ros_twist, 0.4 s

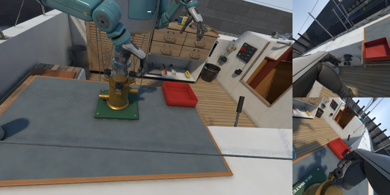R 383 -284 175, -1 -1 -100, 56 83 -2, 34, tips 15 22 124, 24 71 125, 6 71 125. L 369 179 285, 0 0 -100, -100 0 0, 96, tips 15 12 123, 21 -106 124, 4 -106 125. Base. Camera 720 -654 464, -43 65 -63, 73 66 19

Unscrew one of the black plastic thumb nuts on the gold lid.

right_twist: {linear: {x: 0.000, y: 0.001, z: 0.002}, angular: {x: 0.00, y: 0.00, z: -1.96}}
right_gripper: {position: 0.035}
right_thumb: {thumb_x: 0.000, thumb_y: 0.000, thumb_z: 0.000}
right_index: {index_x: 0.000, index_y: 0.000, index_z: 0.000}
right_middle: {middle_x: 0.000, middle_y: 0.000, middle_z: 0.003}
left_twist: {linear: {x: 0.000, y: 0.000, z: 0.000}, angular: {x: 0.00, y: 0.00, z: 0.00}}
left_gripper: {position: 0.096}
left_thumb: {thumb_x: 0.000, thumb_y: 0.000, thumb_z: 0.000}
left_index: {index_x: 0.000, index_y: 0.000, index_z: 0.000}
left_middle: {middle_x: 0.000, middle_y: 0.000, middle_z: 0.000}
cmd_vel: {linear: {x: 0.000, y: 0.000}, angular: {z: 0.000}}
